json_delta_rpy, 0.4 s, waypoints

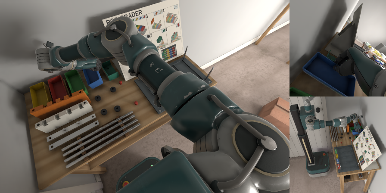R 649 -71 68, 15 -22 -96, 1 -98 22, 0, tips 17 40 124, 23 53 126, 5 51 124, -10 40 60, -21 40 54. Base. Head -32 59. Camera 113 -37 564, 44 -28 -86, -53 -85 0

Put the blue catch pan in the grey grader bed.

{"arm": {"position": {"x": -44.5, "y": -27.9, "z": 76.9}, "rotation": {"roll": -0.2, "pitch": 0.3, "yaw": 0.7}, "thumb": {"thumb_x": -0.2, "thumb_y": 30.3, "thumb_z": -15.7}, "index": {"index_x": -4.2, "index_y": -18.0, "index_z": -8.7}, "middle": {"middle_x": 0.1, "middle_y": -9.8, "middle_z": -5.2}, "ring": {"ring_x": 0.0, "ring_y": 1.4, "ring_z": -2.7}, "little": {"little_x": -0.1, "little_y": 0.7, "little_z": -1.9}}, "base": {"forward": 0.0, "left": -0.2, "turn_left": 0.0}}
